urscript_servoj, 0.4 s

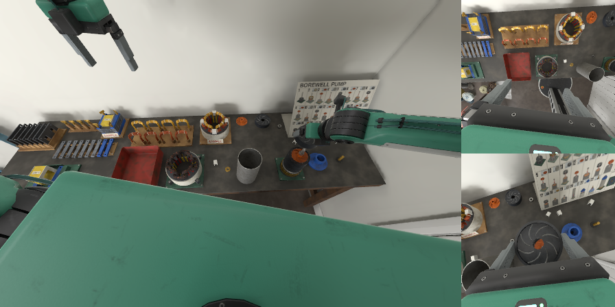R joints 98 56 -114 131 49 -66 -99, 529 -224 270, 51 5 -86, 10 -99 0, 95. L joints -16 121 30 114 122 -88 36, 459 385 526, 0 0 -100, 0 -100 0, 110. Torso joints 754. Base. Camera 120 12 749, 49 9 -86, 18 -98 0
servoj([1.7018, 0.9760, -1.9945, 2.2784, 0.8569, -1.1438, -1.7327]) # right
rq_move(36) # right
servoj([-0.2725, 2.1151, 0.5263, 1.9842, 2.1304, -1.5335, 0.6222]) # left
rq_move(0) # left
set_torso([0.754])
set_base([0.000, 0.000, 0.0000])

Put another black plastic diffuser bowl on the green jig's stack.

servoj([1.6752, 1.0121, -2.0328, 2.3175, 0.7915, -1.1402, -1.6964]) # right
rq_move(56) # right
servoj([-0.2749, 2.1151, 0.5250, 1.9854, 2.1279, -1.5304, 0.6227]) # left
set_torso([0.756])
set_base([0.000, 0.000, -0.0002])
